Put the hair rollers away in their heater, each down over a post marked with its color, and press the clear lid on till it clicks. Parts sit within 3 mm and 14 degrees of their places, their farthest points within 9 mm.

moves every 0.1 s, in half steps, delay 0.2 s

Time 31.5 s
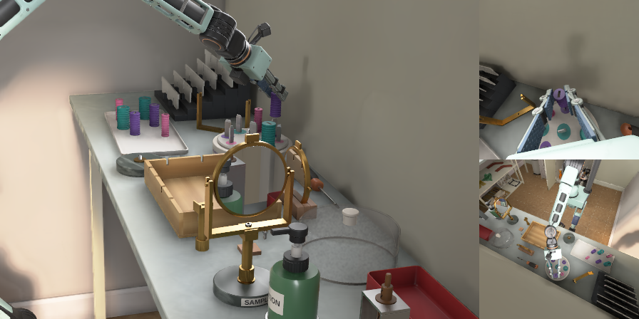C520 R530632721552563558575499434026e420548655

R498510498
R500510498
R500510500
R500510500
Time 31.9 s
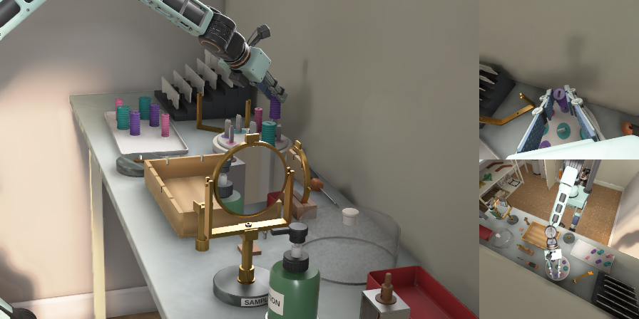C520 R529634721552563558575499434026e421548655

R498510500
R498510500
R500506500
hold
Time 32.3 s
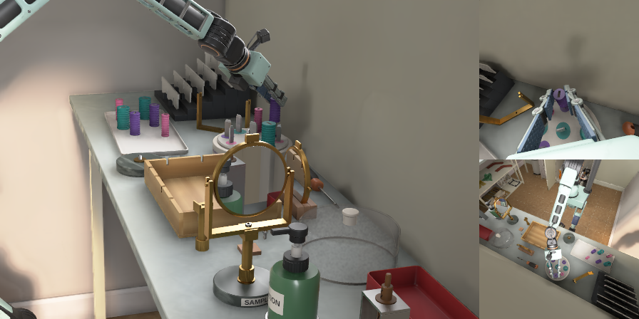C520 R529636721552563558575499434026e422549654

R500500500
hold
hold
R500510500
R500524500
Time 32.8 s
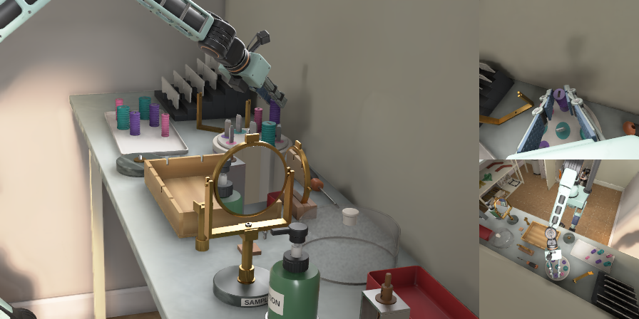C520 R529636721552563558575499434026e422549655

R500532500
R500532500
R500524498
R500516500500498500510
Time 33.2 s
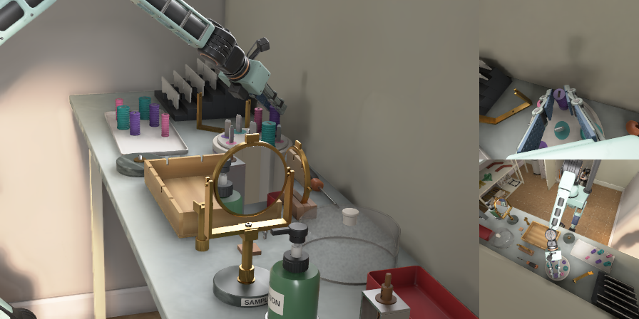C520 R529642721552563558575499434026e424552654

R498508500500498500507
hold
hold
hold
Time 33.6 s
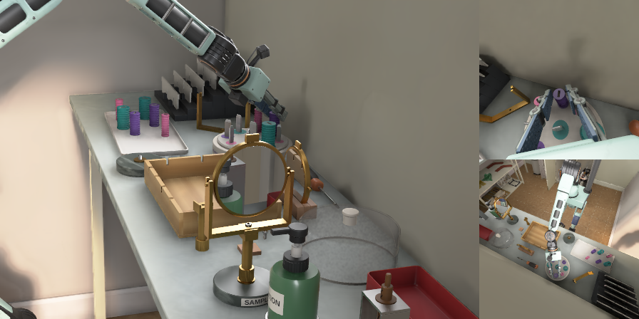C520 R529644721551563559576499435033e425553654

R500488500
R500468500
R498436502
R494410505500498500505
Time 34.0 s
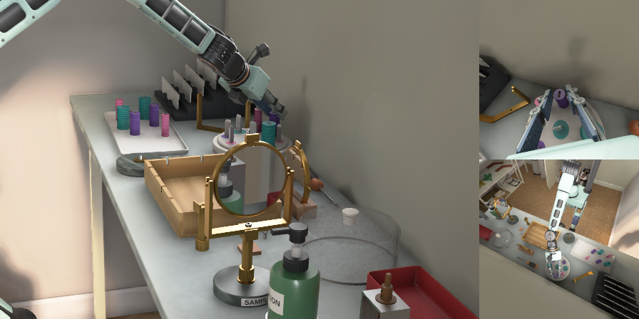C520 R529640721551563559576499435033e424551654

R472418517
R439450536500496500500
R417486552500494500500
R409510555500494500500
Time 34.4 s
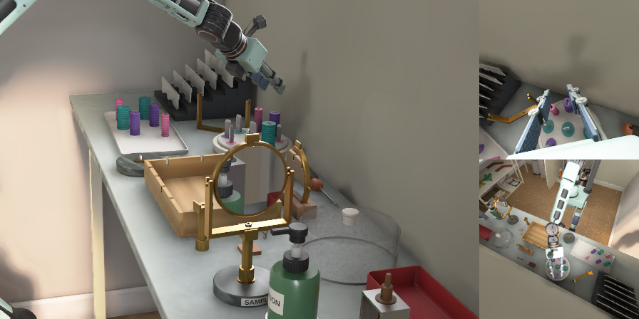C520 R522626725550562560577499436038e415542655

R409526557502494500500
R411530555502494500500
R409530555500494500500
R409530555500494500500
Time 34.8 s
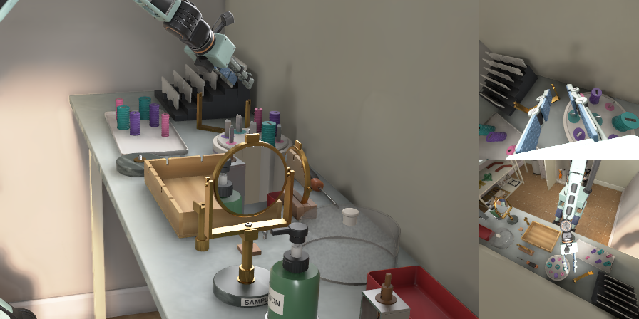C520 R503630737548562563580500440038e409537654

R409532555502494500500
R413532553502494500500
R411532555500494498500
R411532555500496498500
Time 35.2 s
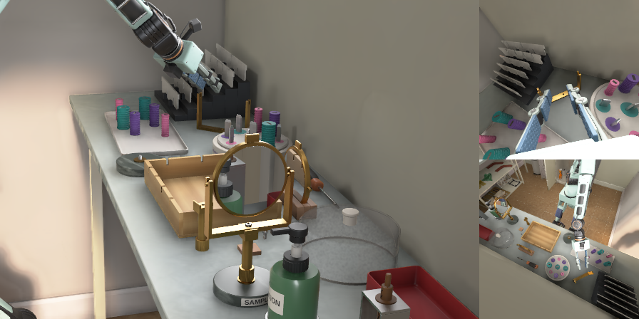C520 R483637748545561565582500443038e400536662

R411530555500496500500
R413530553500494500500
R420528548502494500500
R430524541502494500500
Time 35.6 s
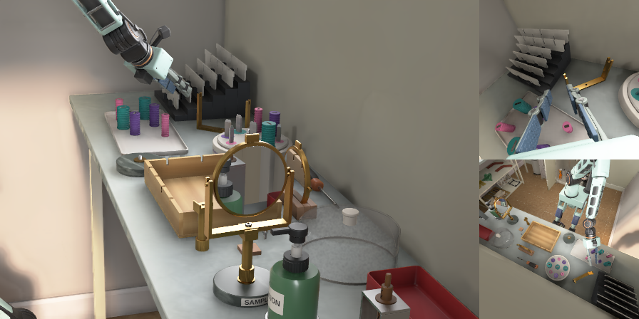C520 R464643760543561567584499446038e387538674

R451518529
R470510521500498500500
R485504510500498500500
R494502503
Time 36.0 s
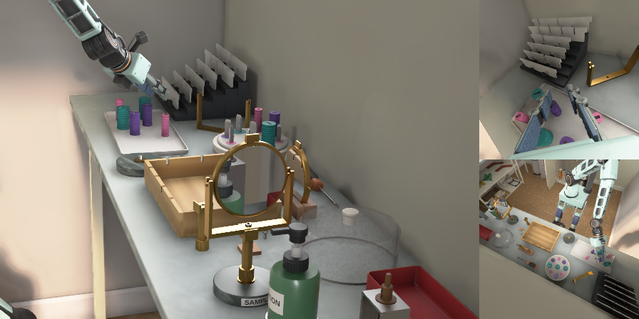C520 R452647767541560568586500449038e379541679

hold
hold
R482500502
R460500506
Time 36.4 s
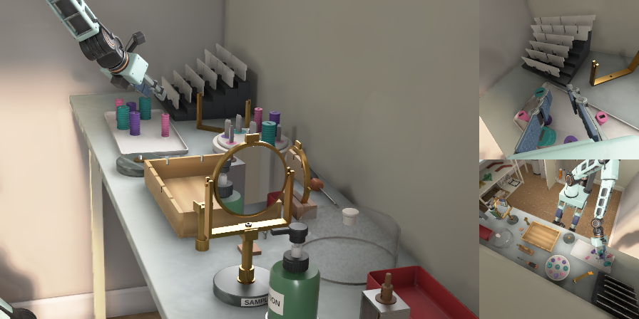C520 R451648767541560569586500449038e379541680

R441500510
R435500509
R448498507
R468498505
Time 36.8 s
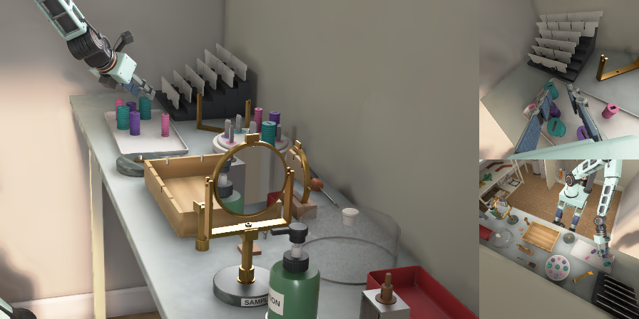C520 R440648768540560569586500449038e370540681

R488500501
R496502500
hold
R500500500
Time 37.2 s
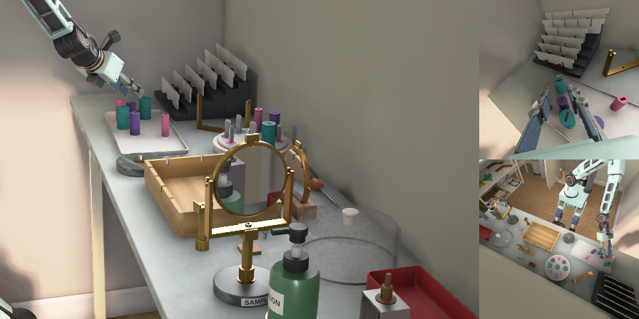C520 R436648769540560569586500449038e366540681

R500500500
R500512500
R500524500
R500532500
R500532500
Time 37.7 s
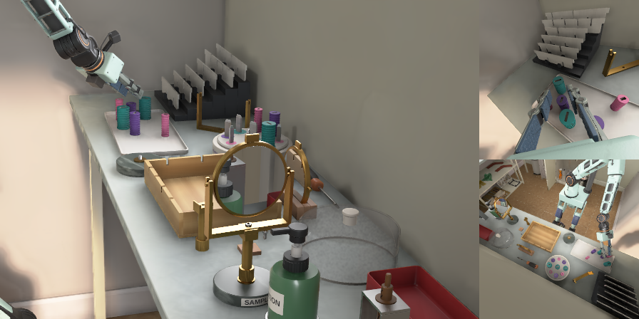C520 R436650769540560569586500449038e366541682

R500524500
R500516500
hold
R500504500
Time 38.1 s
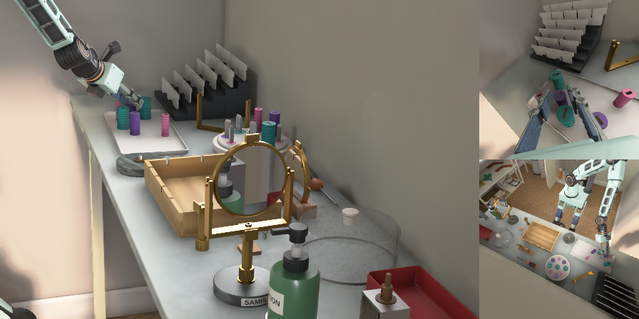C520 R436655769540560569586500449038e366545686

hold
R500500500500500500480
hold
hold
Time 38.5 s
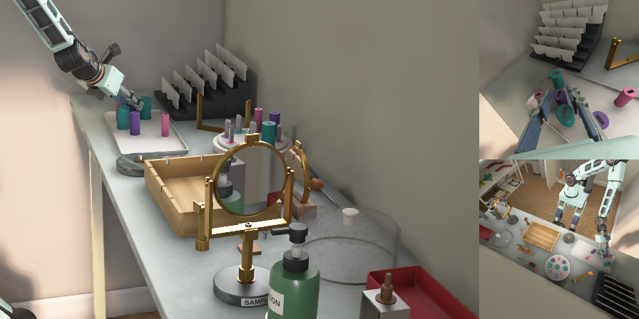C520 R436656769540560569586500449037e366545686

hold
hold
hold
R500490500
R502472498500500500490
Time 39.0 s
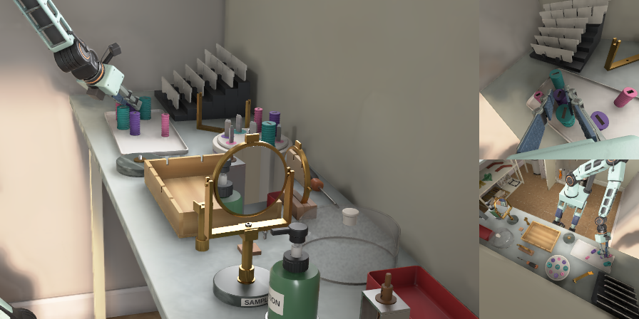C520 R436656769540560569586500449026e366545686

R513448487500502500500
R531426473500508500500
R552422459500514500500
R567436445500520500500
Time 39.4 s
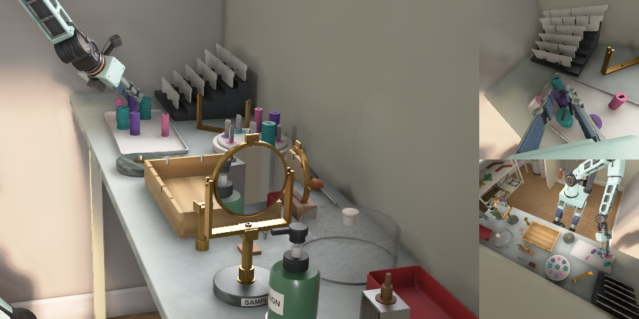C520 R440643765543560567584500446026e366538679

R576456438500522500500
R580468434500524500500
R584480431500524500500
R586484431500524498500
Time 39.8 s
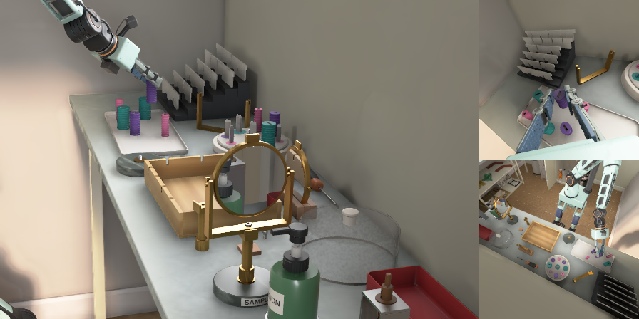C520 R455635753552560560576500435026e369532671

R585490429500524498500
R582492432500524500500
R585492429500526500500
R585490429500524500500
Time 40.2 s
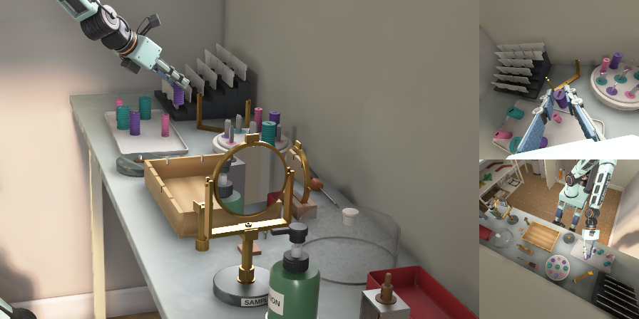C520 R473632738562560550563500422026e374532670

R582492434500524500500
R578492436500524500500
R565498445500524498500
R550502457500524498500
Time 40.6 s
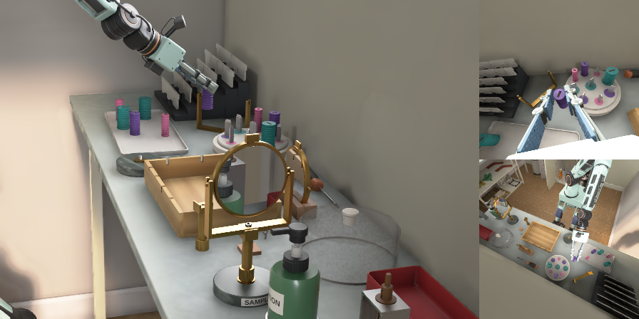C520 R493630722571560537546500411026e380533670

R535508472500520498500
R519512486500514500500
R507510493500508500500
R504502498
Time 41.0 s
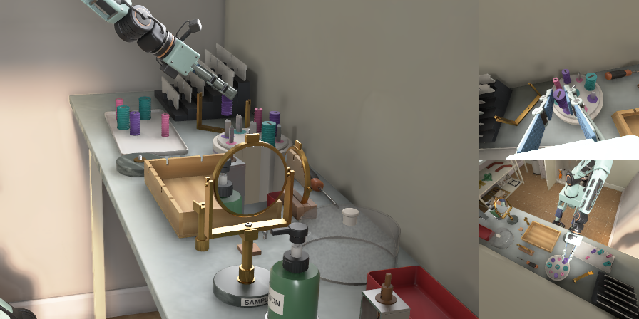C520 R499632717575560528535500406026e380538675

hold
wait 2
R498502500
R498506498498502500500
R500510498
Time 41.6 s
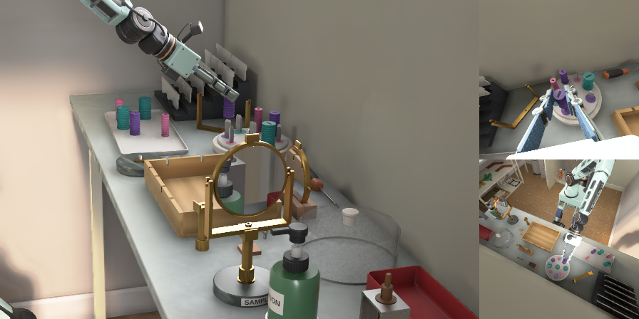C520 R500632717575560527534500406026e380538676

R500510500
R500508500
R500508500
R500510500
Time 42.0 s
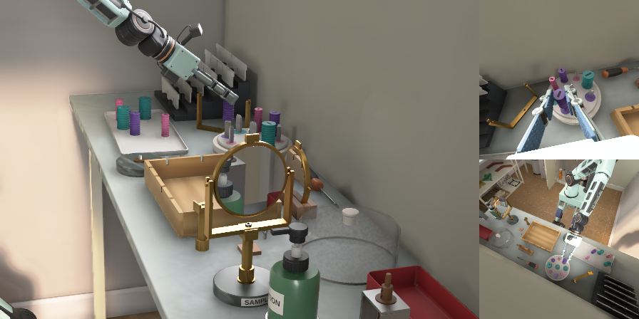C520 R500634717575560526533500405026e380540678

R500510500
R500508498
hold
hold
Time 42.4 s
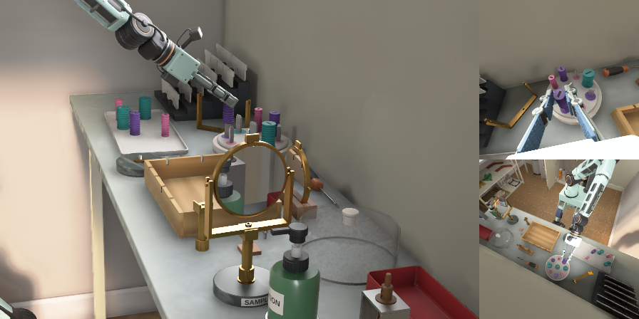C520 R500636717575560526533500406026e380541679

R500500500
hold
R500508500
R500522500e509508507
R500532500e511514511
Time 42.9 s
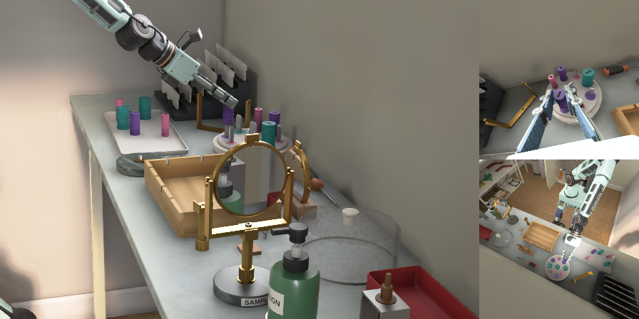C520 R500637717575560526533500406026e380542680

R500534500e508518515
R500528500e505518514
R500518500e505512510
R500510500500500500510e502506504
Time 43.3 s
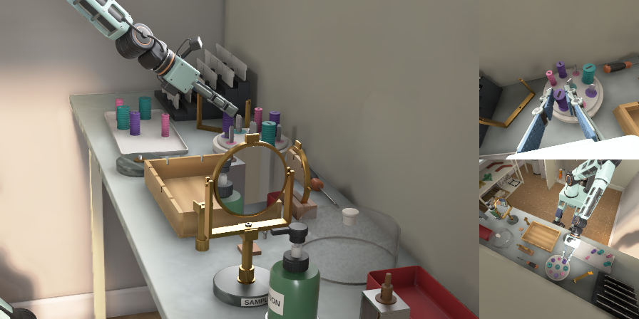C520 R500643717576560526533499406026e382545683

R500504500500500500508e502502502
hold
hold
R500490500
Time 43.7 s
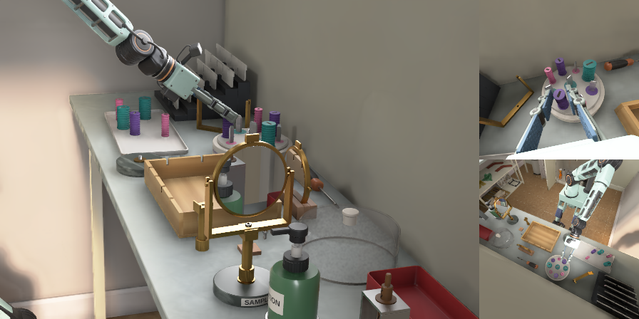C520 R500645717576560526533499406034e382546683

R500474500
R496448502
R493422507500498502500
R476424522500498504497
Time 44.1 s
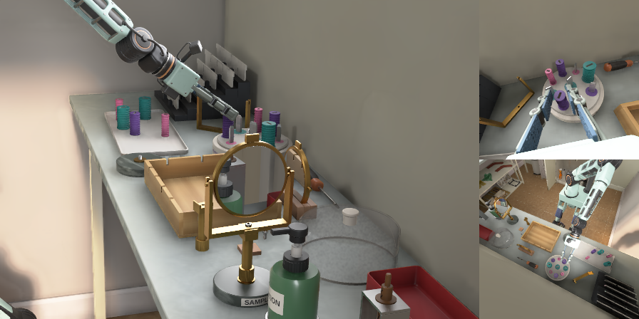C520 R500641717576560526533499405034e381542681

R452450543498498504500
R430482563496498504500
R422504568498498504500
R426516564498498504500
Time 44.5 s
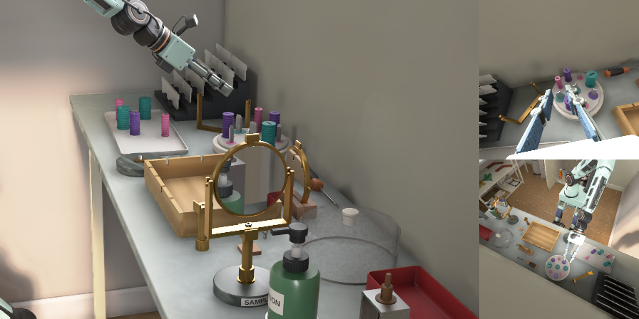C520 R492628723573563527534500406031e372536676

R426520564498498504500
R424520566498498504500
R424518566498498504500
R426520564498496504500
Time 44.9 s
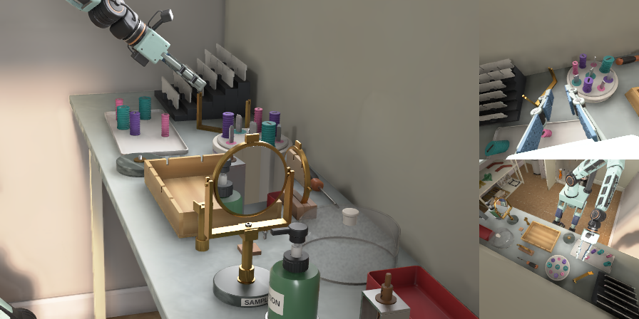C520 R473632739571566527536500407031e360540682

R426522564498496504500
R424520566499498506500
R424520566499498506500
R426520566499496506500e464530518
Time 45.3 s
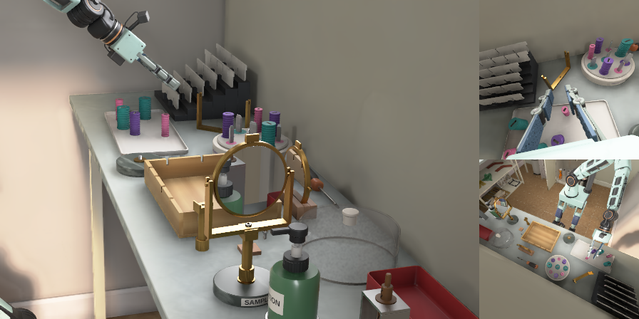C520 R459636751568568527538500407031e350545685

R426522566496496504500e464532520
R424522566498498504500e470530517
R424522564498498504500e473530515
R433522557499496506500e479528514
